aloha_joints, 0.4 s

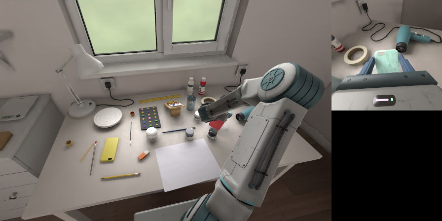R joints 55 40 41 122 -127 62 -40, 550 -317 845, 44 -75 -48, -86 -51 0, 69. Torso joints 404. Base. Head -11 42. Camera 5 134 1421, 72 -14 -67, -20 -98 0
[0.954, 0.704, 0.721, 2.136, -2.218, 1.077, -0.700, 0.63, 0.404, 0.000, 0.000, 0.000, -0.197, 0.740]

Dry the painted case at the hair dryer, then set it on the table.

[0.931, 0.706, 0.714, 2.123, -2.143, 1.124, -0.692, 0.59, 0.404, 0.000, 0.000, 0.000, -0.197, 0.740]
